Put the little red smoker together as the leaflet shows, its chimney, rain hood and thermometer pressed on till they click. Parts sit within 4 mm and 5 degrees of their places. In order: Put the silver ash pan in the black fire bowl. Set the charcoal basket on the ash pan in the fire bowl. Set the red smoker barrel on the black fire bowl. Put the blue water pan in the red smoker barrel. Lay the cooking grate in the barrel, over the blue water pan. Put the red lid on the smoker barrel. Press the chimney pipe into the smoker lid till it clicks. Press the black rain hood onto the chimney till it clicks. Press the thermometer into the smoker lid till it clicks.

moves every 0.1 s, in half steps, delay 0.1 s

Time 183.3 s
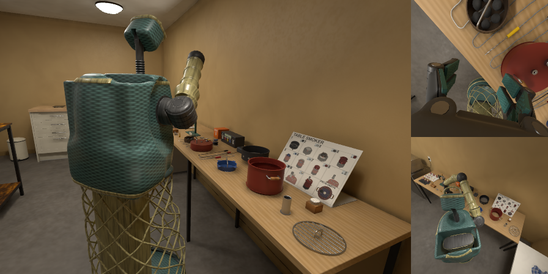C514 R439592706500600500588500453089e476462617

B500500584
R500498500 B500500583
B500500581
B500500578
B500500574
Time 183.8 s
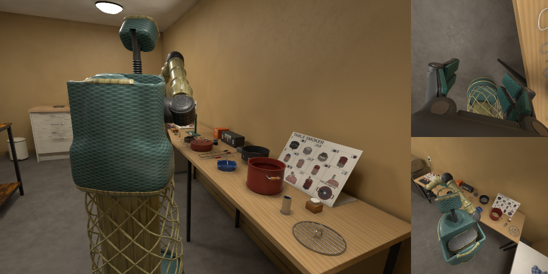C514 R384592705500600500598500479089e448462629

B500500570
B500500566
R502500499 B500500562
B500500557
B500500552
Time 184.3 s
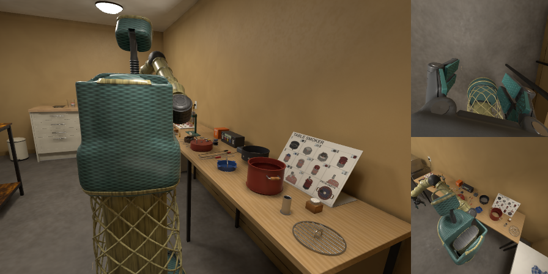C514 R337592691500600500600500504089e416462633

R502498499 B500500546
B500500540
R503500501 B500500534
R503500501 B500500527
B500501520
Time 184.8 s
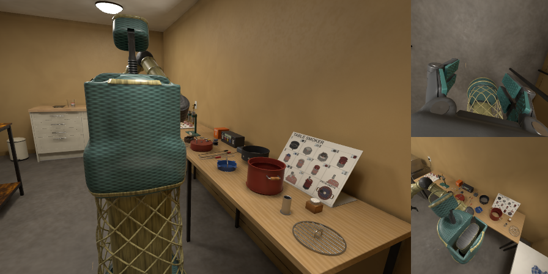C514 R309592676500600500598500520089e394462631

B500501514
R503500501 B500501507
R503500501 B503501502
B511501500
B523500499
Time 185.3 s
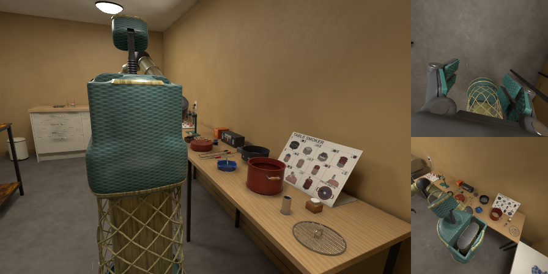C514 R304592674500600500597500523089e389462633

B534500497
B544500497
B551500498
B556500498
B559500498
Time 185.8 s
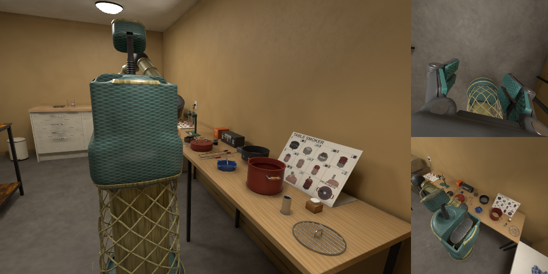C514 R295592697500600500597500523089e381462655

B559500498
B555500499
B550500500
B542500500
B533500500
